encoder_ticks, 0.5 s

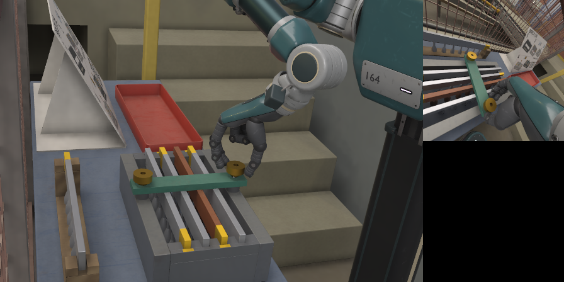R joints 112 15 -115 118 -90 99 -14, 418 -34 123, 1 1 -100, 39 -92 -1, 36, tips 16 21 124, 24 72 125, 6 72 125, -10 41 64, -21 39 58. Torso joints 663. Base. Camera 968 573 549, -57 -70 -43, -80 59 10
3318,2213,737,3395,1029,3174,1887,36,16,21,124,24,72,125,6,72,125,-10,41,64,-21,39,58,663,0,0,2048

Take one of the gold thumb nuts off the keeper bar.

3270,2205,736,3147,1384,3196,2346,36,15,22,124,24,73,125,6,72,125,-10,40,65,-21,39,60,663,0,0,2048
